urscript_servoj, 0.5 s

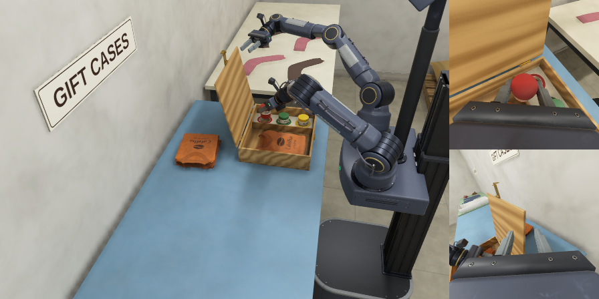R joints 38 49 26 34 34 83 -80, 661 -377 353, 51 81 -30, 82 -56 -12, 43. L joints -24 64 30 86 -102 37 -100, 537 -217 133, 59 -39 -71, -55 -84 1, 49. Torso joints 511. Base. Camera 276 1348 1113, 23 -76 -61, -97 -26 -5
servoj([0.6603, 0.8605, 0.4583, 0.5955, 0.5978, 1.4489, -1.3914]) # right
rq_move(154) # right
servoj([-0.4111, 1.1253, 0.5234, 1.4924, -1.7859, 0.6495, -1.7470]) # left
rq_move(140) # left
set_torso([0.511])
set_base([0.000, 0.000, 0.0000])

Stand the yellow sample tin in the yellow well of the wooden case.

servoj([-0.4690, 1.2247, 0.5155, 1.3475, -1.7413, 0.6482, -1.8246]) # left
rq_move(151) # left
